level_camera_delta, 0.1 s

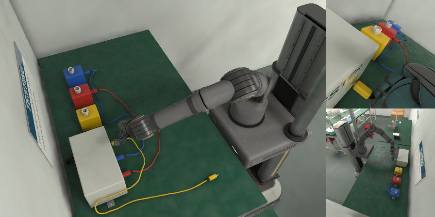R -167 894 593, -22 97 -9, -40 -1 92, 0, tips 12 31 105, 17 45 105, 3 42 105. Base. Camera 940, -1 77 64, 100 1 0

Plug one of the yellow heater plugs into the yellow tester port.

R493500497500500500499t503526488i500483492m501493496 B500500500
